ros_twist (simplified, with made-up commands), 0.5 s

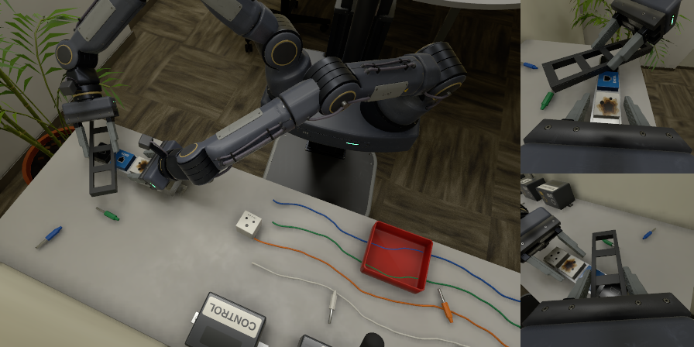R 457 -542 82, 68 37 -63, 48 -88 0, 57. L 457 -445 53, -10 -82 -57, -99 12 0, 62. Base. Camera 800 -31 798, -47 -14 -87, -28 96 -1

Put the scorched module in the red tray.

right_twist: {linear: {x: 0.000, y: 0.000, z: 0.000}, angular: {x: 0.00, y: 0.00, z: 0.00}}
right_gripper: {position: 0.047}
left_twist: {linear: {x: 0.000, y: 0.001, z: 0.004}, angular: {x: 0.00, y: 0.00, z: 0.00}}
left_gripper: {position: 0.034}
cmd_vel: {linear: {x: 0.000, y: 0.000}, angular: {z: 0.000}}
